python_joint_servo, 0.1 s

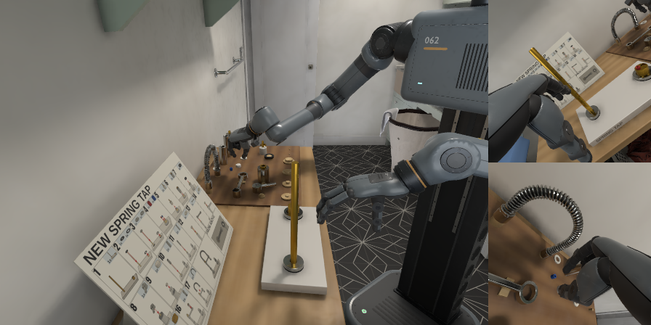R joints -4 46 -11 98 -6 -84 69, 459 -550 110, -19 -31 -93, 56 -82 16, 10, tips 17 28 124, 25 64 125, 6 44 75, -13 40 67. L joints 20 44 -42 119 34 -48 15, 540 46 185, 19 -18 -97, -68 69 -26, 96, tips 17 13 122, 29 -106 123, 6 -107 125, -18 -107 121. Torso joints 777. Base. Camera 983 374 570, -46 -78 -42, -85 53 -6
right.servo_j([-0.078, 0.806, -0.201, 1.710, -0.102, -1.473, 1.204])
right.gripper.move(0.010)
right.move_thumb(0.017, 0.028, 0.124)
right.move_index(0.025, 0.064, 0.125)
right.move_middle(0.006, 0.044, 0.075)
right.move_ring(-0.013, 0.040, 0.067)
left.servo_j([0.347, 0.759, -0.732, 2.080, 0.594, -0.833, 0.257])
left.gripper.move(0.096)
left.move_thumb(0.017, 0.013, 0.122)
left.move_index(0.029, -0.106, 0.123)
left.move_middle(0.006, -0.107, 0.125)
left.move_ring(-0.018, -0.107, 0.121)
torso.move(0.777)
base.move(0.000, 0.000, 0.000)

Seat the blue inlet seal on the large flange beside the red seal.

right.servo_j([-0.038, 0.790, -0.165, 1.548, -0.076, -1.402, 1.258])
right.move_index(0.025, 0.065, 0.125)
left.servo_j([0.347, 0.759, -0.733, 2.078, 0.594, -0.832, 0.256])
